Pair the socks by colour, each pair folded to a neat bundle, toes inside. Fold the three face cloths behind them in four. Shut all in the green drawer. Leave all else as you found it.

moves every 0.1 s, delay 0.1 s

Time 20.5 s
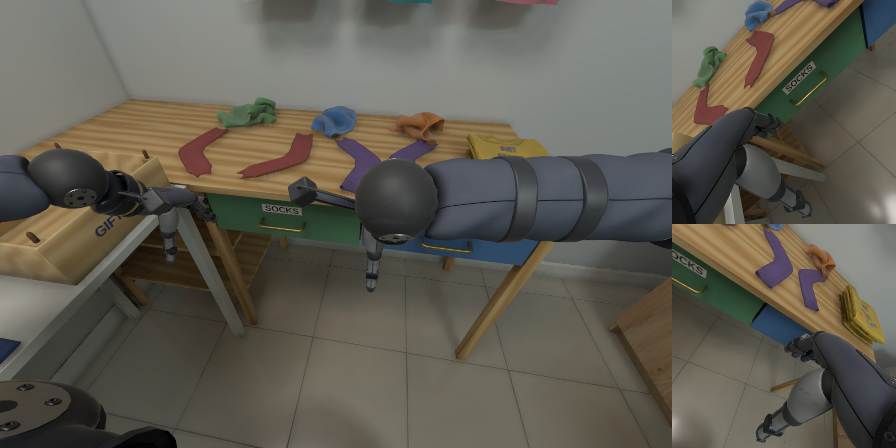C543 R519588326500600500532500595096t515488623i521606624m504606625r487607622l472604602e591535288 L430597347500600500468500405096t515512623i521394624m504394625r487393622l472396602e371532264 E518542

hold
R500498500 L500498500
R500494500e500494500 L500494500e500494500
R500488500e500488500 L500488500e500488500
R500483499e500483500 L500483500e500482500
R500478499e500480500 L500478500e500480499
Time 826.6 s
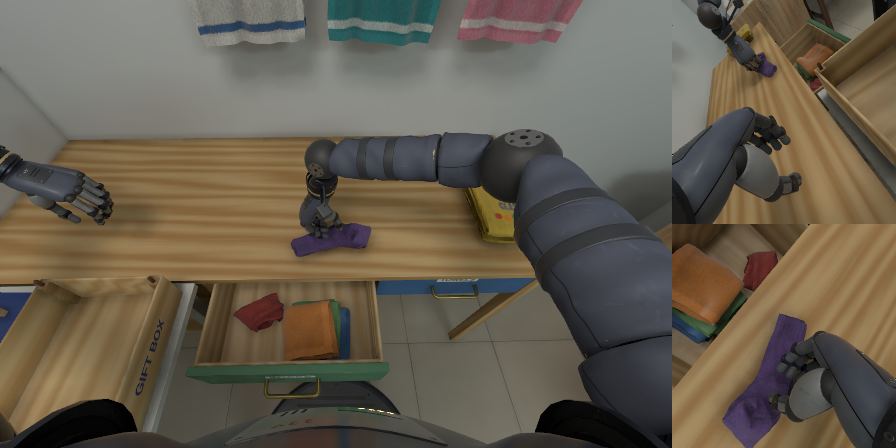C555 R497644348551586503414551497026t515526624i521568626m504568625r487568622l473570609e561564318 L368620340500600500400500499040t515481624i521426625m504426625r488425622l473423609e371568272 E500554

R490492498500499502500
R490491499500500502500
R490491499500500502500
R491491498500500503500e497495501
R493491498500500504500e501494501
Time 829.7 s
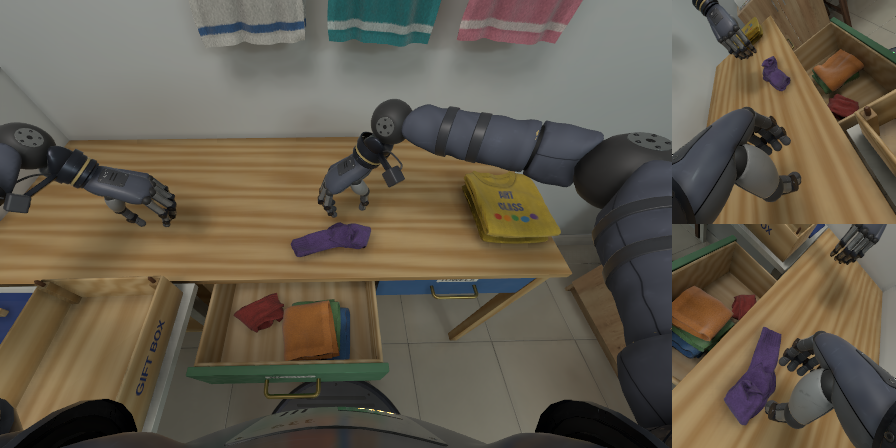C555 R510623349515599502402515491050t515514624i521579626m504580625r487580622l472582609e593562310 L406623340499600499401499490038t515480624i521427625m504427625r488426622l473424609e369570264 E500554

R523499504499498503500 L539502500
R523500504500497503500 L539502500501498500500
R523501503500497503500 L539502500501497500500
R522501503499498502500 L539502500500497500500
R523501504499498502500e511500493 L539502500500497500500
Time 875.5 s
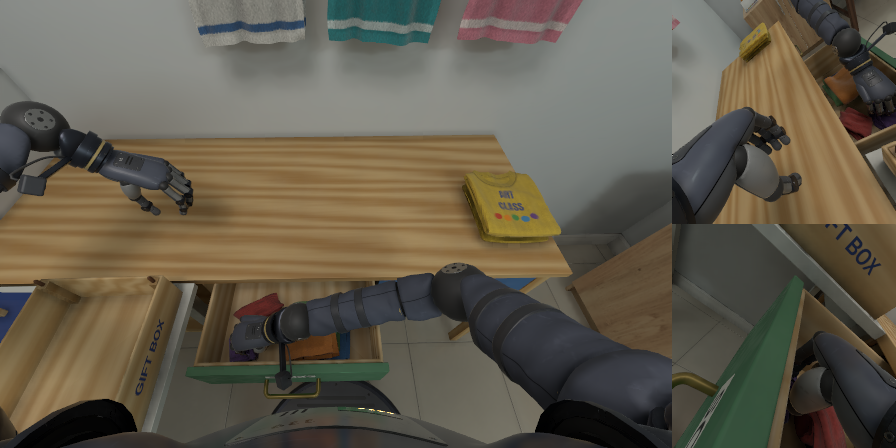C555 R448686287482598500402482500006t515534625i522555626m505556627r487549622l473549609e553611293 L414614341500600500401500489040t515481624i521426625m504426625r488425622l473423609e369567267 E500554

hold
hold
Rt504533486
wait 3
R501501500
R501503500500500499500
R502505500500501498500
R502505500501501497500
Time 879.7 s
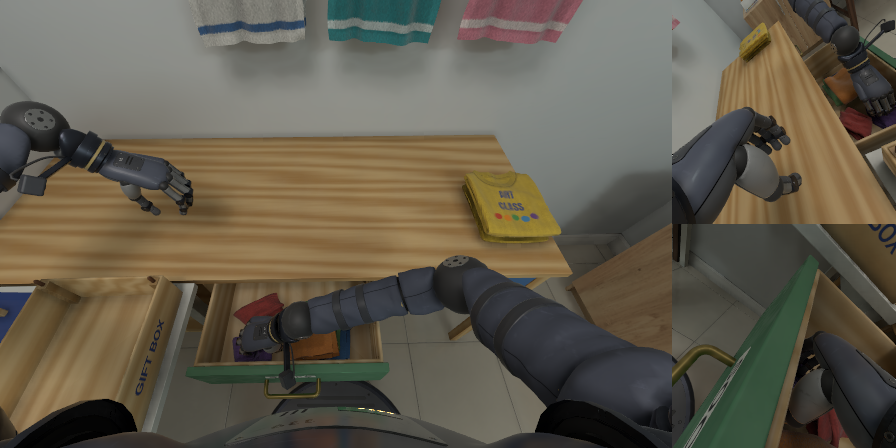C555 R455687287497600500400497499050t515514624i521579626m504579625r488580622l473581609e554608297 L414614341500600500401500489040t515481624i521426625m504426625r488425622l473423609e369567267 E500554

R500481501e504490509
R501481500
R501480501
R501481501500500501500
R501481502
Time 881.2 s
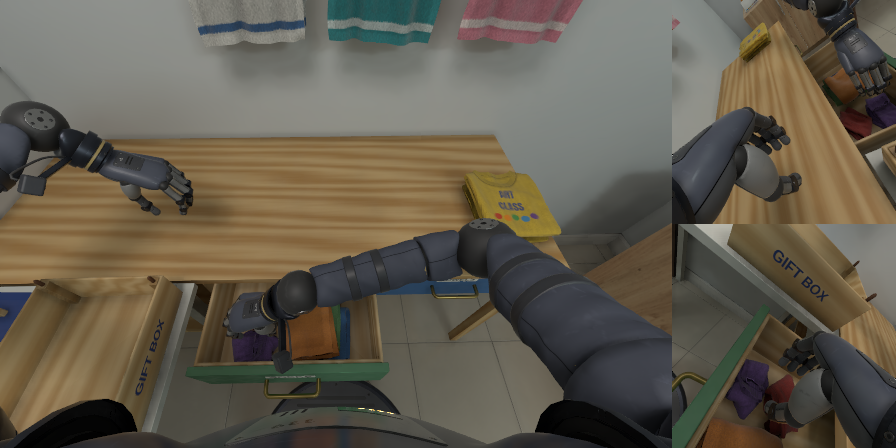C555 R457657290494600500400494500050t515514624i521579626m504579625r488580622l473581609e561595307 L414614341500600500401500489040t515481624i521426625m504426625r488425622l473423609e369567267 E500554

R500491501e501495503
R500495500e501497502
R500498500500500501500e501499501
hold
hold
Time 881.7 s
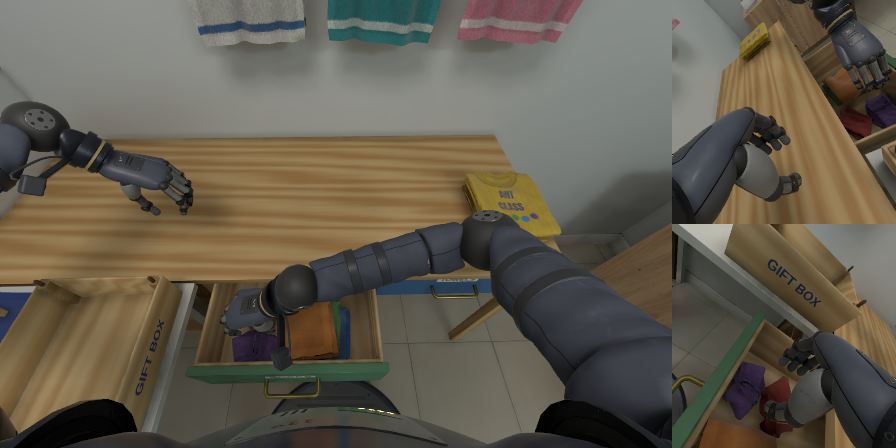C555 R457654290493600500400493500050t515514624i521579626m504579625r488580622l473581609e562593308 L414614341500600500401500489040t515481624i521426625m504426625r488425622l473423609e369567267 E500554

R502499500501502500500t500504500i500495500m500496500r500496500l500496500
R504498501501505501500t500505500m500495500r500495500
R506496501501509503500t500501500i500499500m500500501
R508495501501511503500t500507499i500496499m500499500
R508495501501511503500t500502500i500499500m500499500
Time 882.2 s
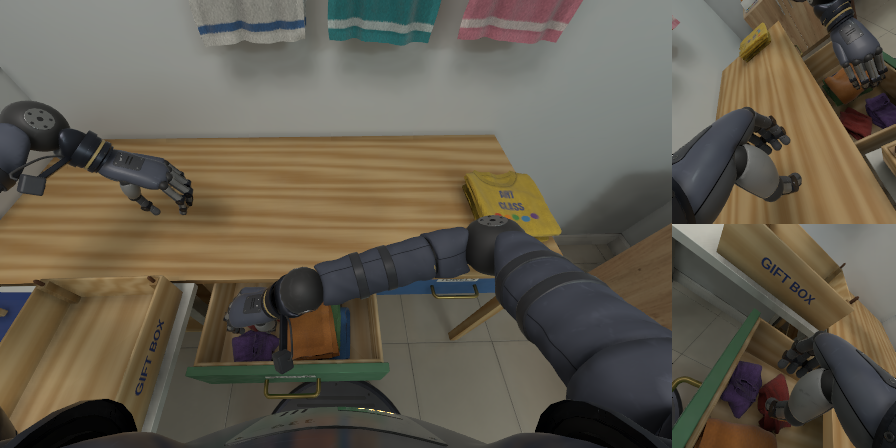C555 R459652291491600502401491509043t515517624i521575626m504576626r488575622l473578609e566598304 L414614341500600500401500489040t515481624i521426625m504426625r488425622l473423609e369567267 E500554

R508496501501511503500t500504499i500497499m500498499
R508496501501512503500t500499500i500501500m500499500
R508495501501512503500
R508495501501511503500
R507495501502511503500
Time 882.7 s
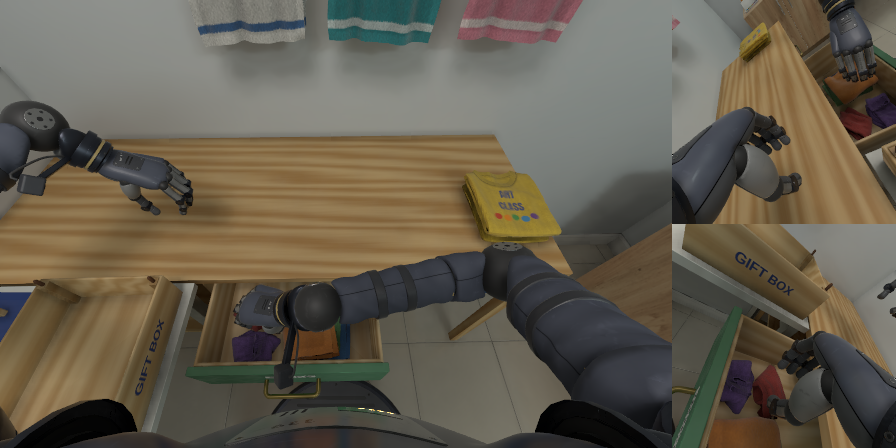C555 R463650292486599506406485530039t515520624i521574625m504574625r488575622l473578609e572606297 L414614341500600500401500489040t515481624i521426625m504426625r488425622l473423609e369567267 E500554

R507496501502511503500
R507495501501511504500
R508496501501512504500
R509496501501512503500
R508496499502511503500
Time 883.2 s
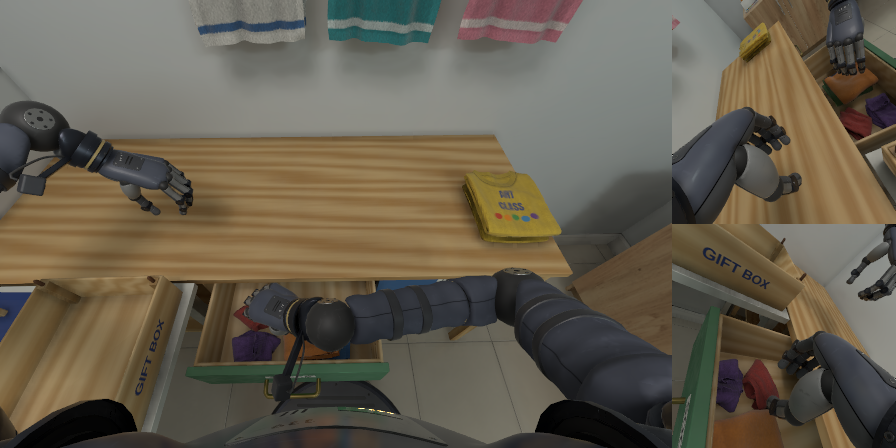C555 R467647292481598511415478548039t515520624i521574625m504574625r488575622l473577609e577613288 L414614341500600500401500489040t515481624i521426625m504426625r488425622l473423609e369567267 E500554

R508498499503511503500e504510485
R509499498503511502500
R510500496503511502500
R510501495504511503500
R510501496504511503500
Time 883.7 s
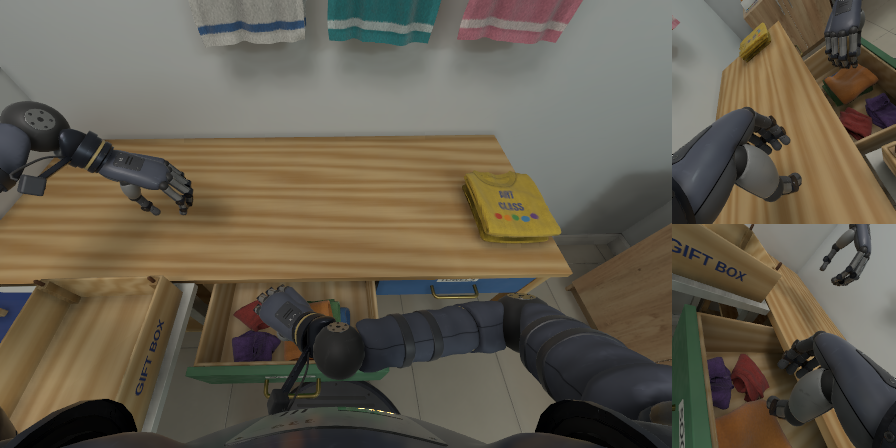C555 R471646292480596520428472563039t515520624i521574625m504574625r488575622l473577609e579619279 L414614341500600500401500489040t515481624i521426625m504426625r488425622l473423609e369567267 E500554

R511501496504511502500
R510501496504511502500
R510502495504511502500
R510501495503511502500e500508483
R510501496503512503500e500507484
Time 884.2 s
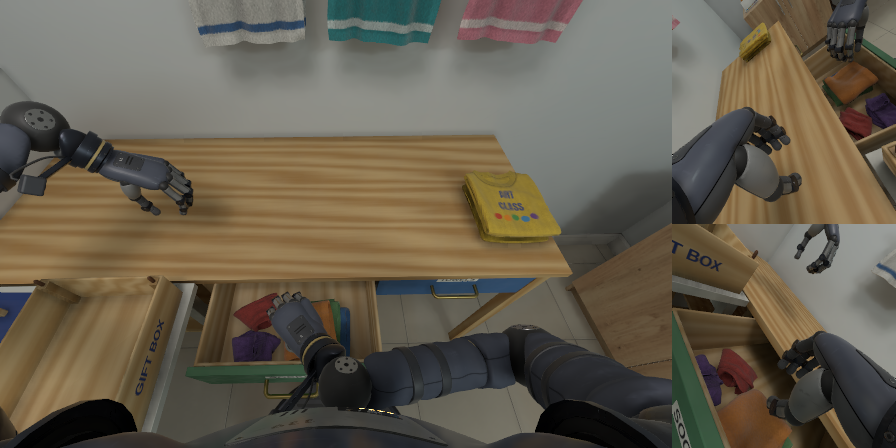C555 R477647290481593531443464574039t515520624i521574625m504574625r488575622l473577609e580624268 L414614341500600500401500489040t515481624i521426625m504426625r488425622l473423609e369567267 E500554

R510501496504512503500
R510502496504511502500
R510501496504511502500
R509501496504511502500
R509501496504511502500
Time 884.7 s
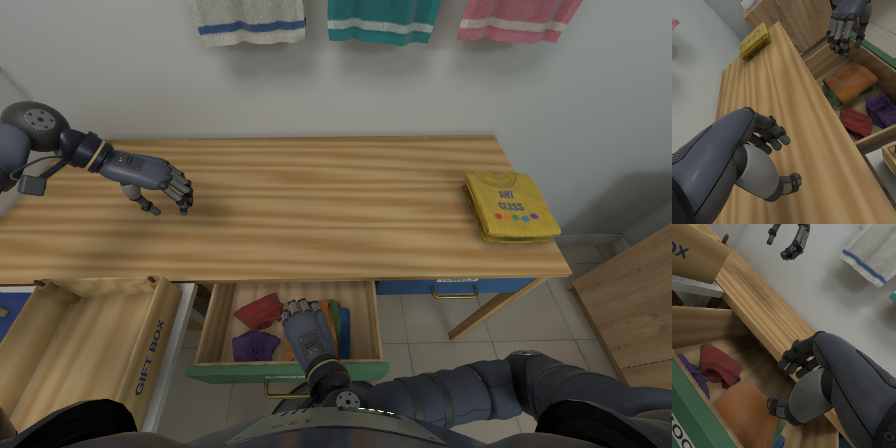C555 R482647288484590541462456582039t515520624i521574625m504574625r488575622l473577609e579628259 L414614341500600500401500489040t515481624i521426625m504426625r488425622l473423609e369567267 E500554

R509501496503510502500
R508501496503509502500
R506501497503507502500e497502494
R505501498502505501500
hold
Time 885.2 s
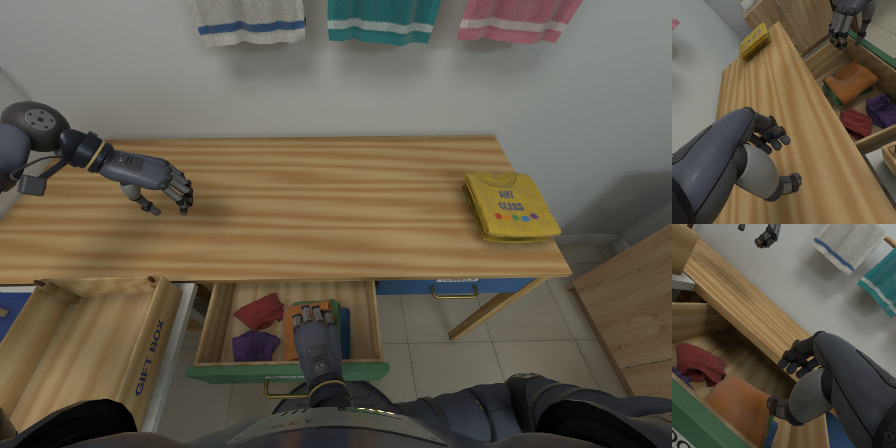C555 R486648286487587548477450584039t515520624i521574625m504574625r488575622l473577609e578630254 L414614341500600500401500489040t515481624i521426625m504426625r488425622l473423609e369567267 E500554

R501500500500501500500
hold
hold
R497502495500501500500t500503500i500496500m500496500r500496500l500495500
R494504490t500504500m500495500r500495500
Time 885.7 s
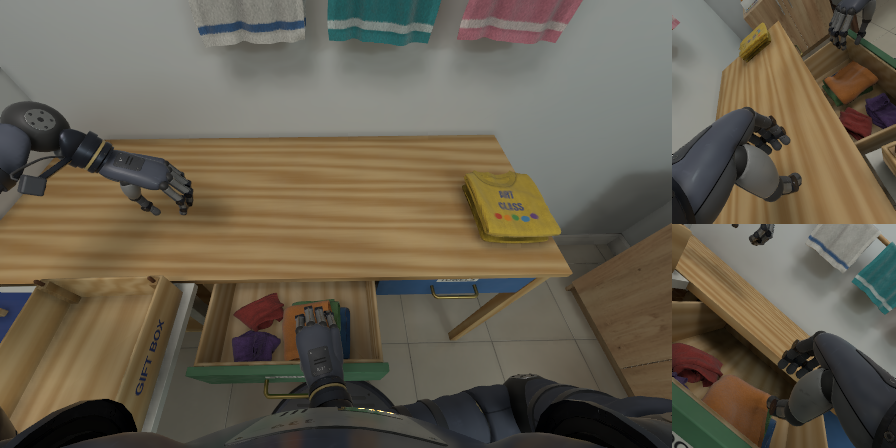C555 R487648286488587549479450584038t515521624i521573625m504573625r488574622l473576609e577630253 L414614341500600500401500489040t515481624i521426625m504426625r488425622l473423609e369567267 E500554

R492507484501502500500i500496500m500495500r500495500l500495500
R490508481502503501500t500503500i500497500m500497500r500497500l500497500
R489509479502503501500t500501500i500499500m500499500
R490509479501503500500t500508498i500496499m500498499
R491508478499502500500t500501500i500499500m500499500
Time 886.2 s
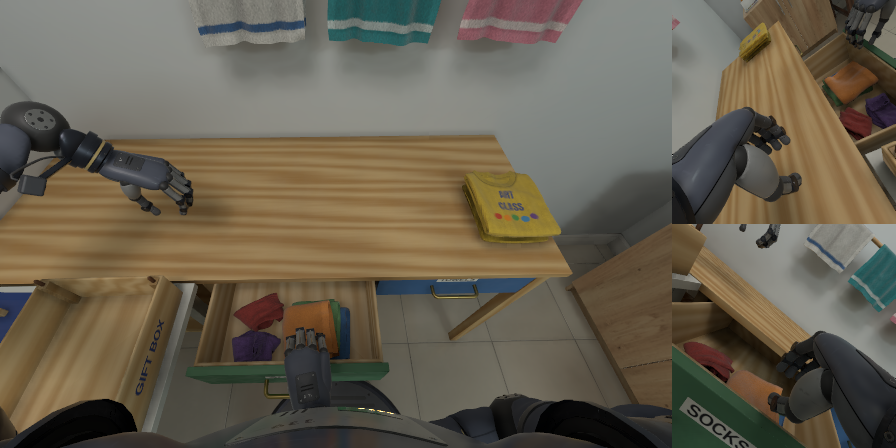C555 R482652276490585551483448584027t515526624i521568625m504568625r488569622l473571609e570633245 L414614341500600500401500489040t515481624i521426625m504426625r488425622l473423609e369567267 E500554

R492507478498501500500t500506499i500496499m500497499
R493508478497501499500t500497501i500501500m500500501e492502475
R494508478496501499500t500502500i500499500m500499500e493502474
R495511479496501499500t499497501i500502501m500501500
R495515483496501500500m500501500
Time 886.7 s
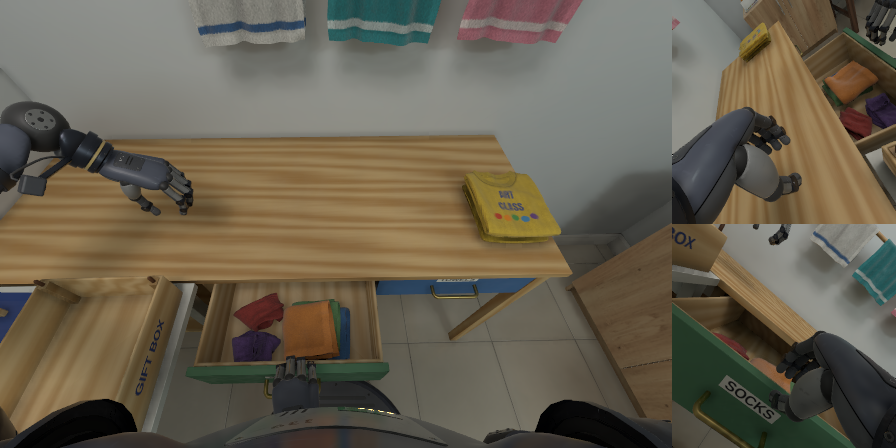C555 R478657264492588547485453587023t515528624i521567625m504567625r488569622l473571609e565634234 L414614341500600500401500489040t515481624i521426625m504426625r488425622l473423609e369567267 E500554

R496519488497501500500
R496522493498501500500t500499500
R497522496499501500500
R498520498499501500500
R499515499499501500500
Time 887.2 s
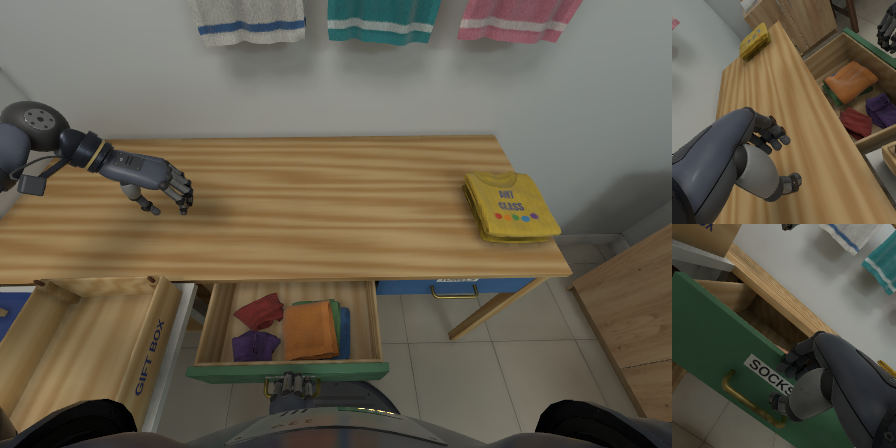C555 R476668260493590544486456589026t515526624i521567625m504568625r488569622l473571609e563634231 L414614341500600500401500489040t515481624i521426625m504426625r488425622l473423609e369567267 E500554

R499511499
Re497500503
R500502500
hold
R500500500
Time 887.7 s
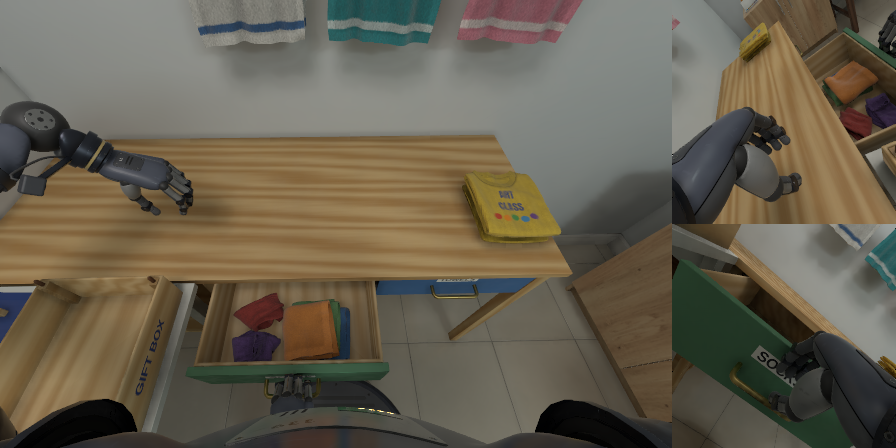C555 R476671260493590543487456589026t515526624i521567625m504568625r488569622l473571609e562634231 L414614341500600500401500489040t515481624i521426625m504426625r488425622l473423609e369567267 E500554

hold
R500502500
R500504500
R500506500
R500506500
R500506501
